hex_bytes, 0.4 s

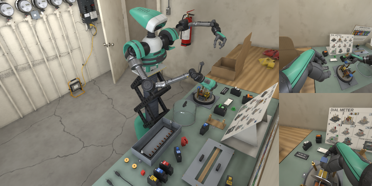R 487 770 1131, 40 79 46, 76 0 -66, 7, tips 17 32 125, 15 62 125, 7 45 64, -10 43 57, -22 42 52. L 595 568 1408, -46 70 -54, -77 -1 64, 15, tips 15 -26 125, 15 -68 126, 6 -43 74, -10 -40 66, -21 -39 59. Base. Camera 912, -5 57 82, 100 9 0

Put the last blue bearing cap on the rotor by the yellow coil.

7CC80B8357EC80D7F1FFF80080080080080080080080080080A7F3802800800800800800800800800800D79800800800800800800800800800800800800800800800800800800
